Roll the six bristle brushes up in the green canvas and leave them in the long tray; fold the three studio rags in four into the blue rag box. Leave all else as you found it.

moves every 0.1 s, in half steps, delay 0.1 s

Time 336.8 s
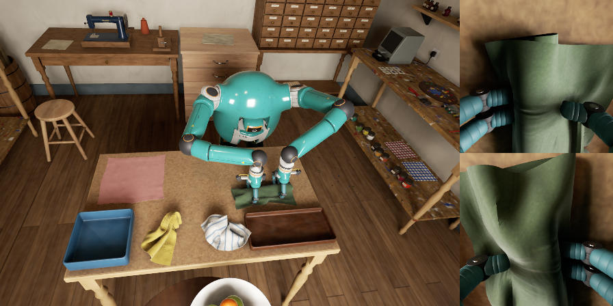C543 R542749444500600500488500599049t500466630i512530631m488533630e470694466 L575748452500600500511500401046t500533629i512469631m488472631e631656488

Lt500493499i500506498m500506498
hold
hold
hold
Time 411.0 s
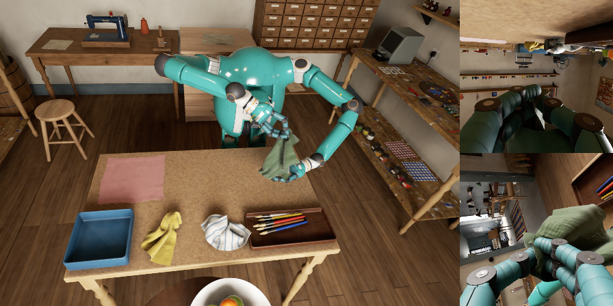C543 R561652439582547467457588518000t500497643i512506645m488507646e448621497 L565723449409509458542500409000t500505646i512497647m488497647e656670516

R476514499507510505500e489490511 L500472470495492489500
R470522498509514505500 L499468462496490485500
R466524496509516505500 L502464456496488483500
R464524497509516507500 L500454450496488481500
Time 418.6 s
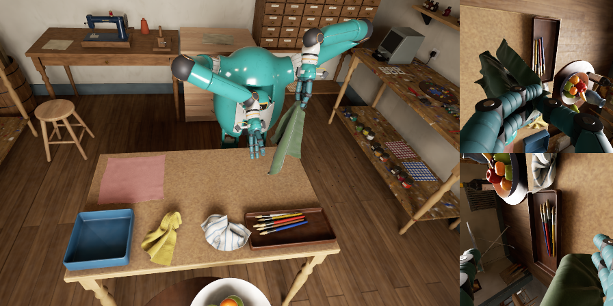C543 R543689450517564425493577564126t500425646i512573647m488574647e465619490 L579639469497588452510453412000t500504645i512498646m488497648e643591539

hold
hold
hold
hold
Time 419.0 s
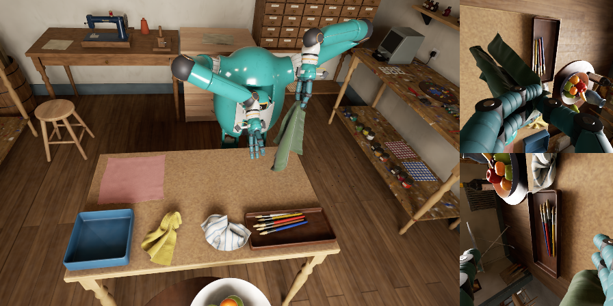C543 R543689450517564425493577564126t500425646i512573647m488574647e465619490 L579639469497588452510453412000t500504645i512498646m488497648e643591539

hold
hold
hold
hold
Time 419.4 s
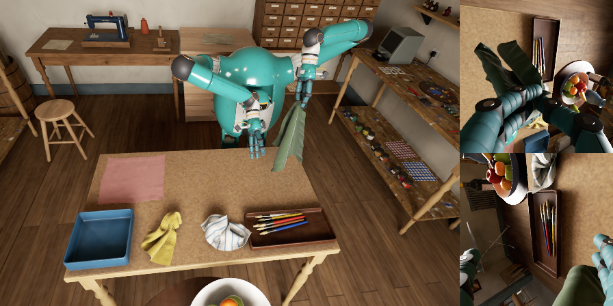C543 R543689450517564425493577564126t500425646i512573647m488574647e465619490 L579639469497588452510453412000t500504645i512498646m488497648e643591539

hold
hold
hold
hold
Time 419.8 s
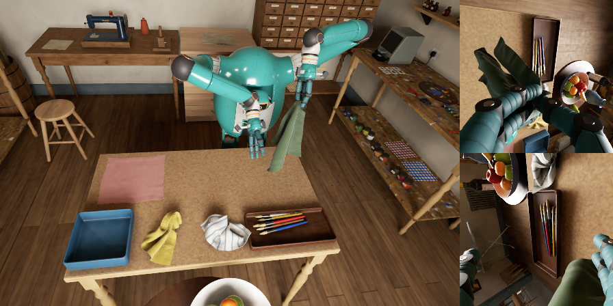C543 R543689450517564425493577564126t500425646i512573647m488574647e465619490 L579639469497588452510453412000t500504645i512498646m488497648e643591539

hold
hold
hold
hold
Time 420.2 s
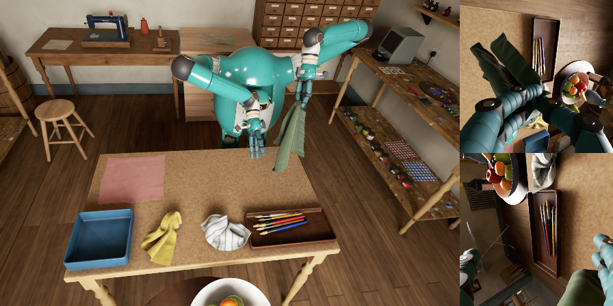C543 R543689450517564425493577564126t500425646i512573647m488574647e465619490 L579639469497588452510453412000t500504645i512498646m488497648e643591539

hold
hold
hold
hold
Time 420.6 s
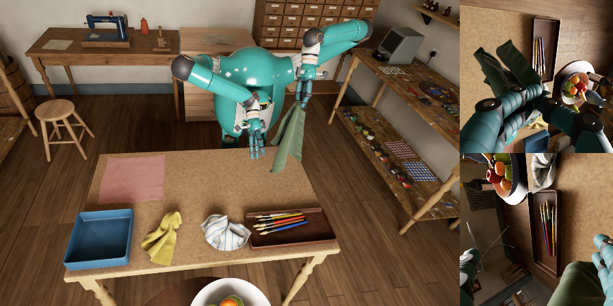C543 R543689450517564425493577564126t500425646i512573647m488574647e465619490 L579639469497588452510453412000t500504645i512498646m488497648e643591539

hold
hold
hold
hold
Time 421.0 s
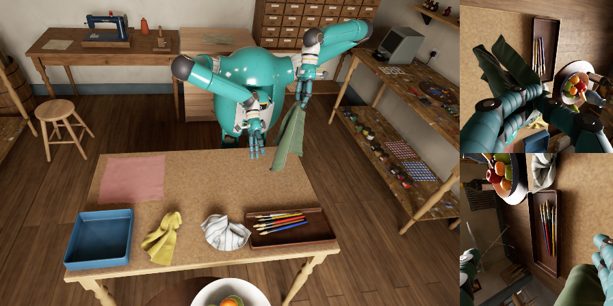C543 R543689450517564425493577564126t500425646i512573647m488574647e465619490 L579639469497588452510453412000t500504645i512498646m488497648e643591539

hold
hold
hold
hold
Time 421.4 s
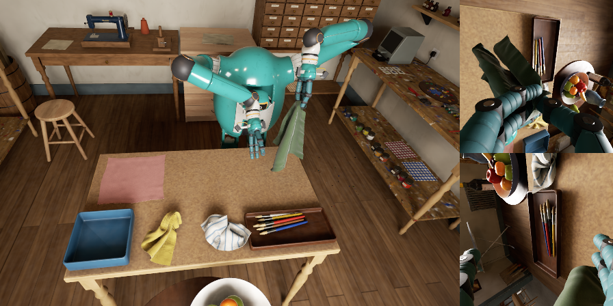C543 R543689450517564425493577564126t500425646i512573647m488574647e465619490 L579639469497588452510453412000t500504645i512498646m488497648e643591539

hold
hold
hold
hold
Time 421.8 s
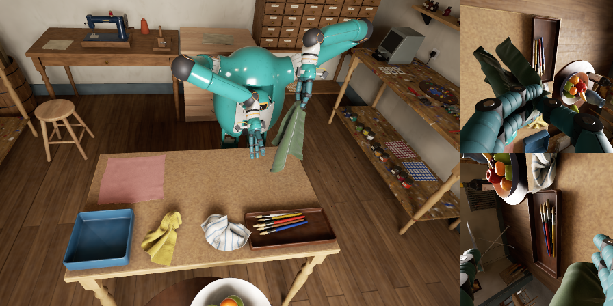C543 R543689450517564425493577564126t500425646i512573647m488574647e465619490 L579639469497588452510453412000t500504645i512498646m488497648e643591539

hold
hold
hold
hold
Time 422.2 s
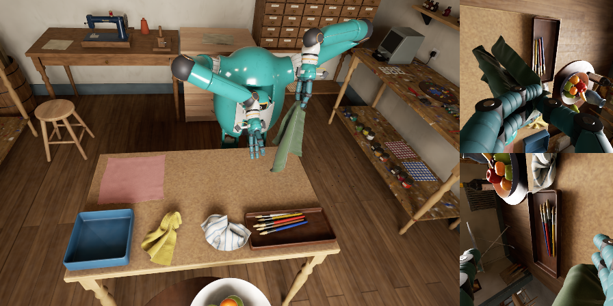C543 R543689450517564425493577564126t500425646i512573647m488574647e465619490 L579639469497588452510453412000t500504645i512498646m488497648e643591539

hold
hold
hold
hold
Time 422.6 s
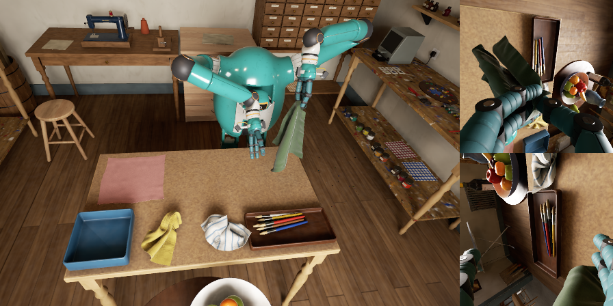C543 R543689450517564425493577564126t500425646i512573647m488574647e465619490 L579639469497588452510453412000t500504645i512498646m488497648e643591539

hold
hold
hold
hold
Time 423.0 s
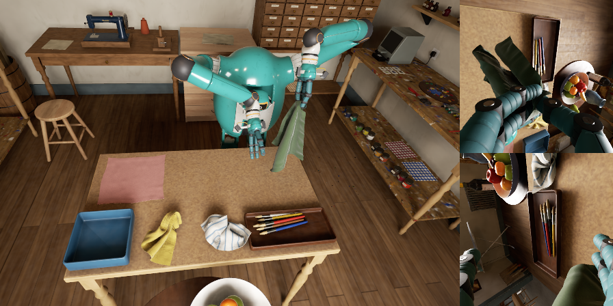C543 R543689450517564425493577564126t500425646i512573647m488574647e465619490 L579639469497588452510453412000t500504645i512498646m488497648e643591539

hold
hold
hold
hold
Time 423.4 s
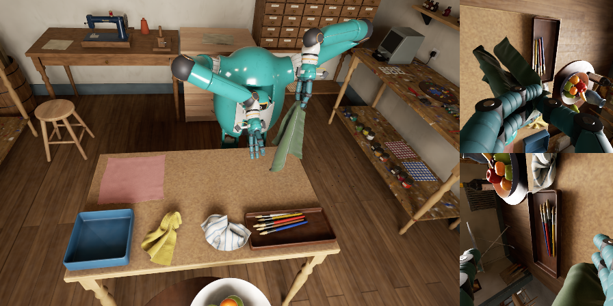C543 R543689450517564425493577564126t500425646i512573647m488574647e465619490 L579639469497588452510453412000t500504645i512498646m488497648e643591539

hold
hold
hold
hold
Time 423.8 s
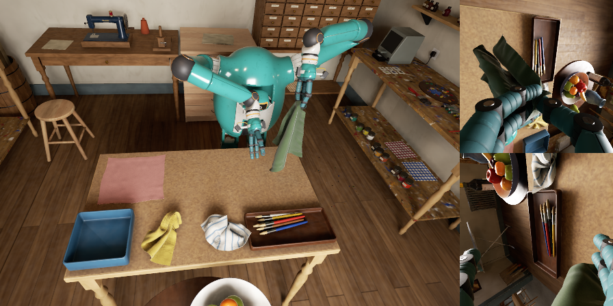C543 R543689450517564425493577564126t500425646i512573647m488574647e465619490 L579639469497588452510453412000t500504645i512498646m488497648e643591539

hold
hold
hold
hold
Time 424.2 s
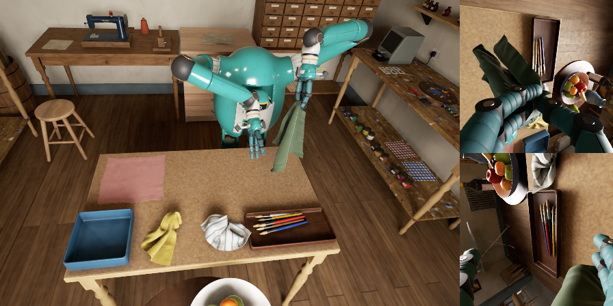C543 R543689450517564425493577564126t500425646i512573647m488574647e465619490 L579639469497588452510453412000t500504645i512498646m488497648e643591539

hold
hold
hold
hold
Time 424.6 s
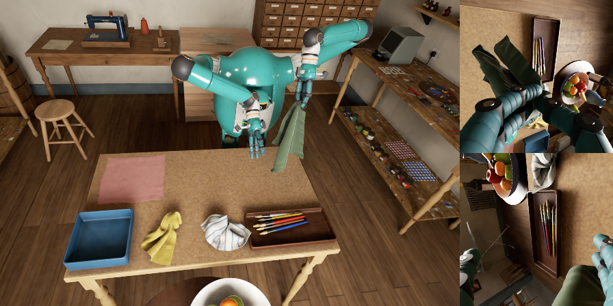C543 R543689450517564425493577564126t500425646i512573647m488574647e465619490 L579639469497588452510453412000t500504645i512498646m488497648e643591539

hold
R497508506507496495500t500502501i500499501m500498501
R494516513513494490500t500508502i500494502m500494502
R492520517518492488500t500504500i500495500m500495500
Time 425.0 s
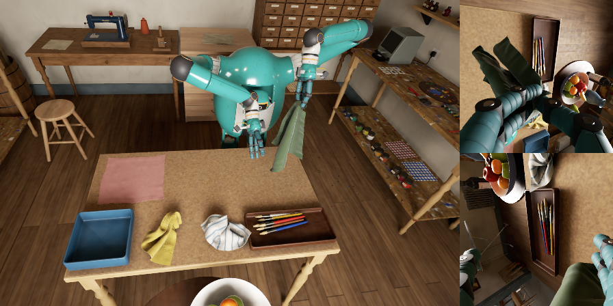C543 R542691451521567428494574567126t500427647i512572647m488572647e461620491 L580639469497588452510453412000t500504645i512498646m488497648e643591539

R489522519522492487500t500507499i500492499m500493499
R489526521524490485500t500506499i500496499m500496499
R489528523524490483500t500504501i500498501m500498501e452514516
R489526525524492483500t500499499i500499499m500498499
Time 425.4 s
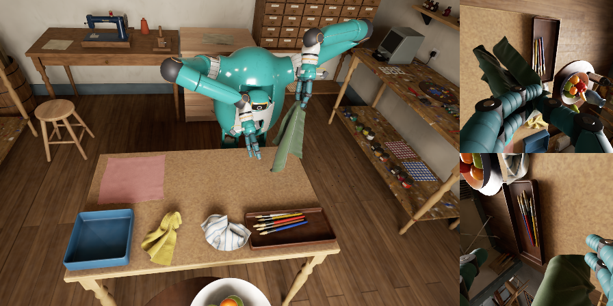C543 R540696456531574440496564577113t500435646i512565647m488565647e454623493 L579639469497588452510453413000t500504645i512498646m488497648e643591539

R489522525525492481500t500506499i500492499m500492499
R491518523523492479500t500509499i500491499m500491499
R491514523521494480500t500510500i500489500m500489500
R491508523517494480500t500507500i500495500m500495500
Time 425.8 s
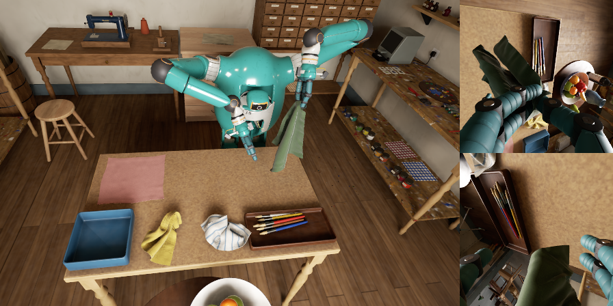C543 R538700461545577455500550587099t500441646i512558647m488558646e444626497 L579639469497588452510453412000t500504645i512498646m488497648e643591539

R491504521515494480500t500506500i500492500m500492500
R489504523515494478500t500505500i500496500m500495500
R489504523517496478500t500506500i500492500m500492500
R491506523517496478500t500507500i500495500m500495500e471508522
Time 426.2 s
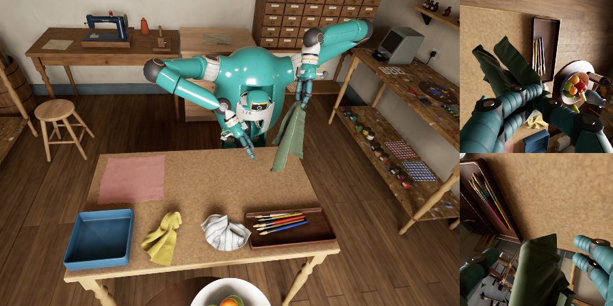C543 R537701466559574466503539592085t500448646i512550647m488550647e435630502 L579639469497588452510453413000t500504645i512498646m488497648e643591539

R493504523515496478500t500508500i500492500m500492500e475502523
R493504523515496478500t500507499i500490500m500495500
R491502521515498478500t500507499m500492500
R491504519515498478500t500506500m500490500
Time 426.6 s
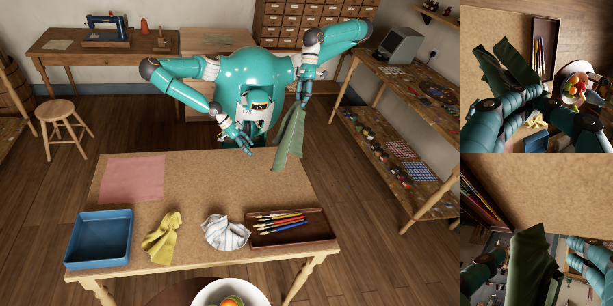C543 R535702472571566476506528596068t500457646i512541647m488543647e429631507 L579639469497588452510452413000t500504645i512498646m488497648e643591540

R494502517515500478500t500509500i500495500m500495500
R496498514513502477500t500504500i500495500m500495500
R496498514511504475500t500505500i500495500m500495500
R496496516510506473500t500501500i500499500m500499500
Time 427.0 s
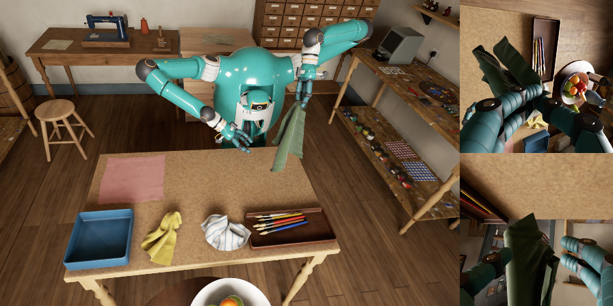C543 R534702475581555481511517598054t500464645i512535647m488536647e425634511 L580639469497588452510453412000t500504645i512498646m488497648e643591540

R496496516508508473500t500507499i500496499m500496499
R496494514506506472500t500501500i500499500m500499500
R498494512505504474500t500508499i500493499m500493499
R497494510505504474500t500502500i500498500m500498500e475584537
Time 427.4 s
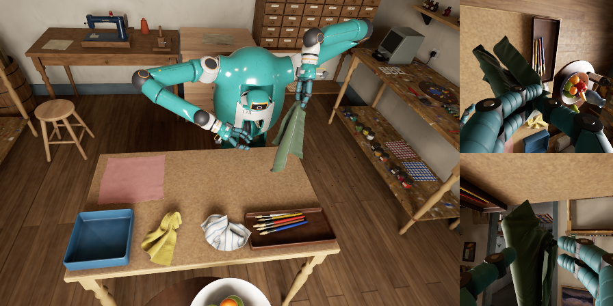C543 R533700478590539479519508598047t500468645i512532646m488532646e417650518 L579639469497588452510453413000t500504645i512498646m488497648e643591540

R499492510503502476500t500504500i500497500m500497500e481584538
R499494508503500478500t500508498i500494499m500494499e487582537
R499492506504498482500t500501500i500499500m500499500
R497496506504498486500t500498501
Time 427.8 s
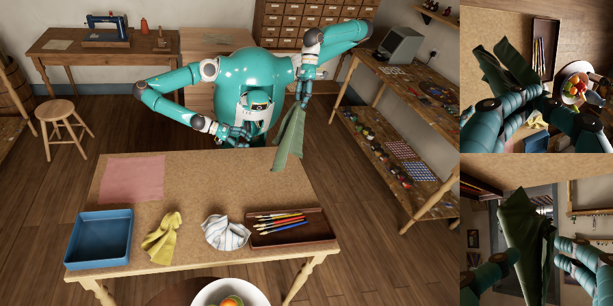C543 R533699480595524479521502598036t500475644i512527646m488527646e413667526 L579639469497588452510453413000t500504645i512498646m488497648e643591539

R498498502
Ri500501501m500501501
hold
hold
hold
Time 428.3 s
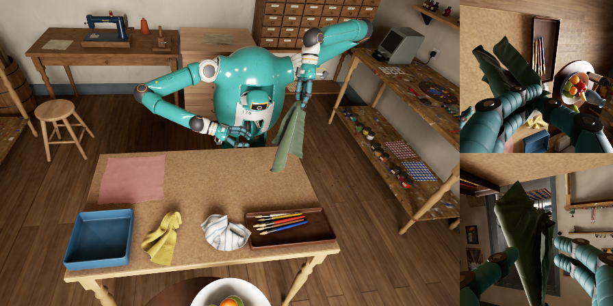C543 R532698480596520480520500598040t500471646i512528647m488528647e412673529 L579639469497588452510453412000t500504645i512498646m488497648e643591539

hold
R516496502i500499500m500499500
R534490502500502498500t500501500
R546484502498504498500
R552482503498504498500i500499500
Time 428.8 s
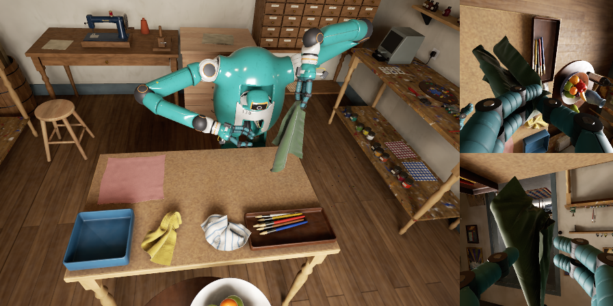C543 R537697480596519479521500598040t500471646i512528647m488528647e414672525 L579639469497588452510453412000t500504645i512498646m488497648e643591539

R554482503500504498500t500501500i500499500m500499500
R554484501500502498500
R550488500500502498500t500501500i500499500m500499500
R546492500m500499500
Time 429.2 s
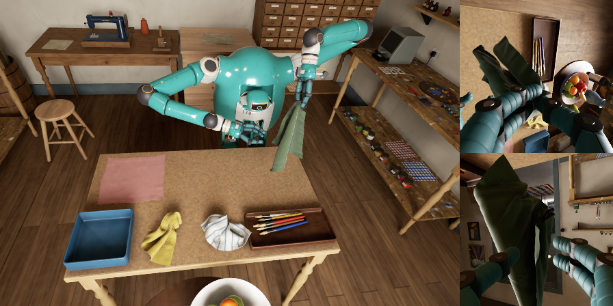C543 R549693481596517477523500597038t500472646i512527647m488527647e421664512 L579639469497588452510453413000t500504645i512498646m488497648e643591539

R540496499
R539502495
R537506493
R535506492
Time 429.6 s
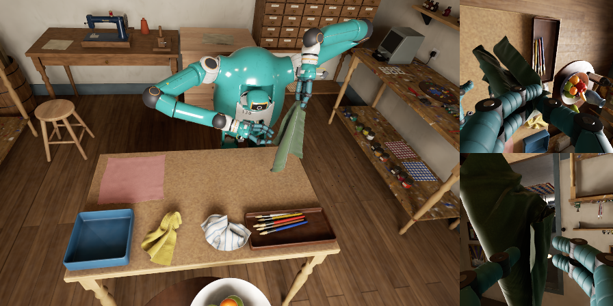C543 R558693480596517477523500597037t500473646i512527647m488526647e430660502 L579639469497588452510453413000t500504645i512498646m488497648e643591539

R531506492
R527506491
R519506492
R511504495
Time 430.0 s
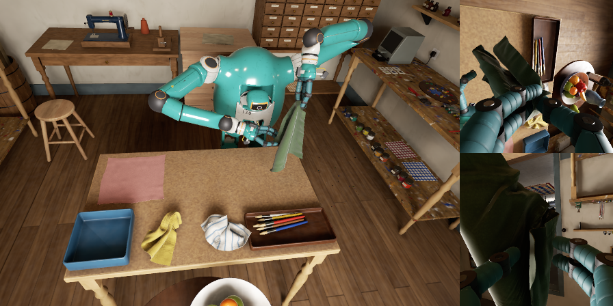C543 R565694478596517477523500597037t500473646i512526647m488526647e437661496 L579639469497588452510453412000t500504645i512498646m488497648e643591539

R504502499
R502500500
hold
Rt500505500i500494500m500495500
hold
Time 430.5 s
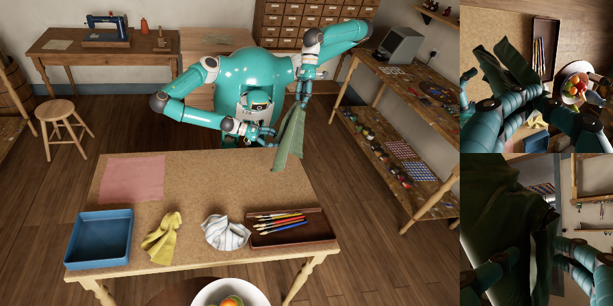C543 R566694478596517477524500597037t500473646i512526647m488526647e438662495 L579639469497588452510453413000t500504645i512498646m488497648e643591539

Rt500505500m500495500
Rt500505500i500494500m500495500
Rt500505500i500494500m500495500
Rt500505500i500494500m500495500
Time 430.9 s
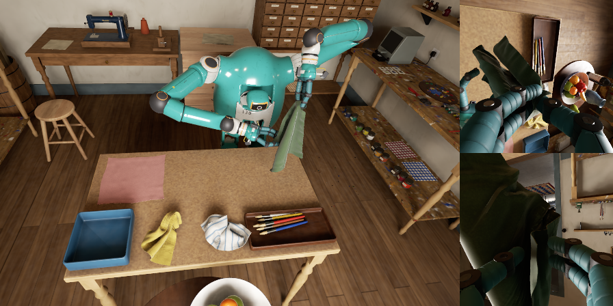C543 R566694478596517477524500597025t500478646i512520647m488521647e438662495 L579639469497588452510453412000t500504645i512498646m488497648e643591539

Rt500505500i500494500m500495500
Rt500505500i500494500m500495500
Rt500505500i500494500m500495500
Rt500505500i500494500m500495500
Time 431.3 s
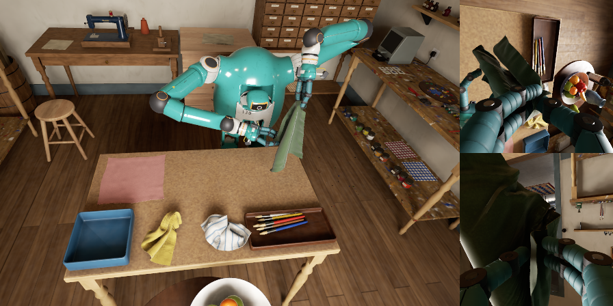C543 R566694478596517477524500597013t500485646i512513647m488515647e438662495 L579639469497588452510453412000t500504645i512498646m488497648e643591539

Rt500505500i500494500m500495500
Rt500505500i500494500m500495500
Rt500505500i500494500m500494500
Rt500505500i500494500m500494500
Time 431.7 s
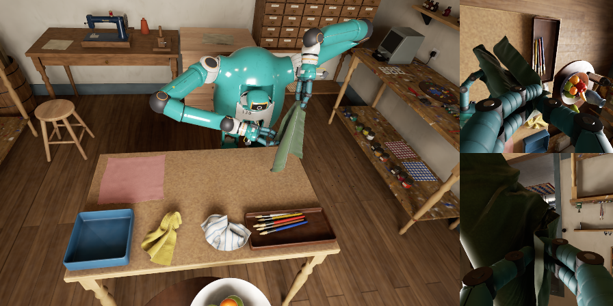C543 R566694478596517477524500597001t500490646i512507647m488510647e438662495 L579639469497588452510453412000t500504645i512498646m488497648e643591539

Rt500505500i500495500m500494500
Rt500506500i500495499m500494500
Rt500506497i500493497m500496498
Rt500515492i500486493m500489494
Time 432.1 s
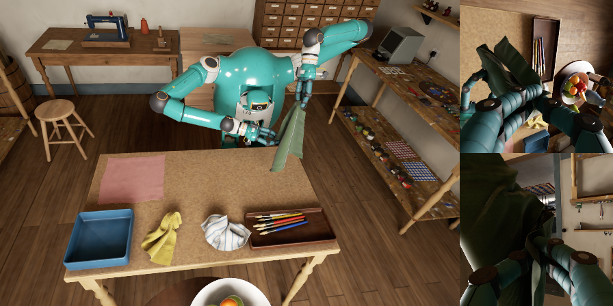C543 R566694478596517477524500597000t500493647i512505649m488505648e438662495 L579639469497588452510453412000t500504645i512498646m488497648e643591539

Rt500523487i500480490m500483491
Rt500524486i500479489m500482491
hold
hold
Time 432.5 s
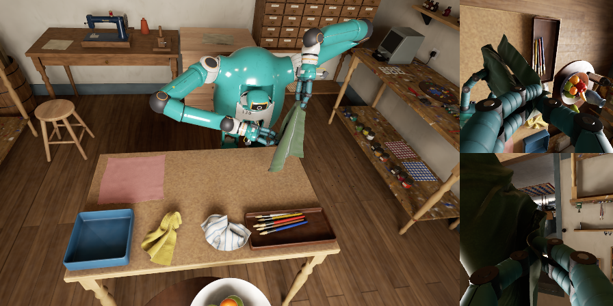C543 R566694478596517477524500597000t500495646i512504648m488503647e438662495 L579639469497588452510453412000t500504645i512498646m488497648e643591539

hold
hold
hold
hold
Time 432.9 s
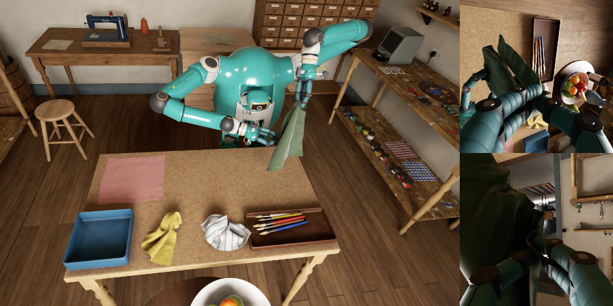C543 R566694478596517477524500597000t500495646i512503648m488503647e438662495 L579639469497588452510453412000t500504645i512498646m488497648e643591539

hold
hold
hold
hold
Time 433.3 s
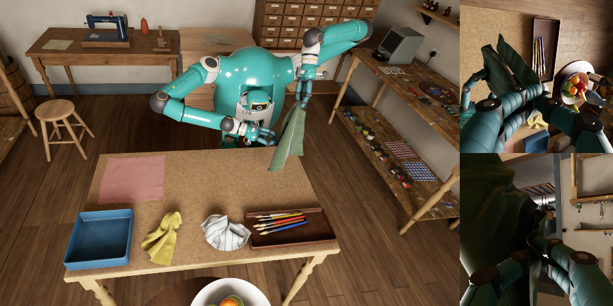C543 R566694478596517477524500597000t500495646i512503648m488503647e438662495 L579639469497588452510453413000t500504645i512498646m488497648e643591539

hold
hold
hold
hold
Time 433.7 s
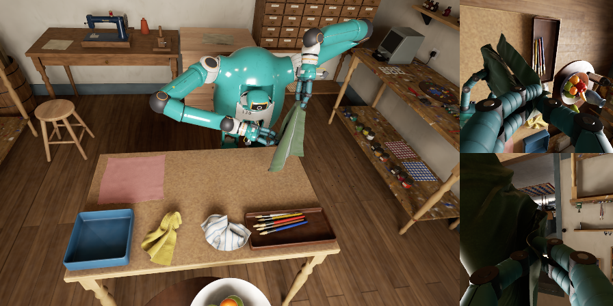C543 R566694478596517477524500597000t500495646i512503648m488503647e438662495 L579639469497588452510453413000t500504645i512498646m488497648e643591539

hold
hold
hold
hold
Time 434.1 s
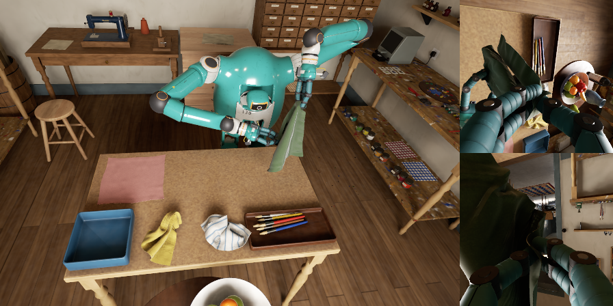C543 R566694478596517477524500597000t500495646i512503648m488503647e438662495 L579639469497588452510453413000t500504645i512498646m488497648e643591539

hold
hold
hold
hold
